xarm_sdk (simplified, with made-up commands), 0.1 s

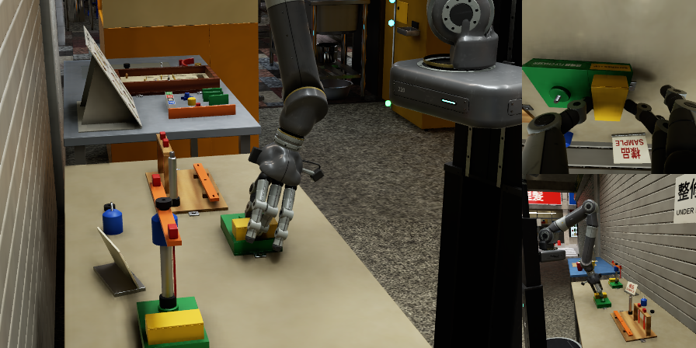R 352 -265 60, 36 -13 -92, 35 94 0, 51, tips 0 -38 175, 30 95 176, 0 36 177, -30 95 176. Base. Camera 1268 1161 714, -52 -80 -31, -84 55 -1
arm.set_servo_cartesian([351.6, -265.0, 60.2, 179.9, 22.4, 159.2])
arm.set_gripper_position(282)
arm.move_thumb(0.0, -38.4, 175.1)
arm.move_index(30.3, 94.9, 176.2)
arm.move_middle(0.0, 35.5, 177.4)
arm.move_ring(-30.3, 95.0, 176.1)
base.move(0.0, 0.0, 0.0)

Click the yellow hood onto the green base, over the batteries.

arm.set_servo_cartesian([351.3, -264.9, 60.0, 179.9, 22.4, 159.2])
arm.set_gripper_position(361)
arm.move_thumb(0.0, -45.6, 175.1)
arm.move_index(30.3, 114.9, 165.2)
arm.move_middle(0.0, 41.8, 177.4)
arm.move_ring(-30.3, 115.0, 165.1)
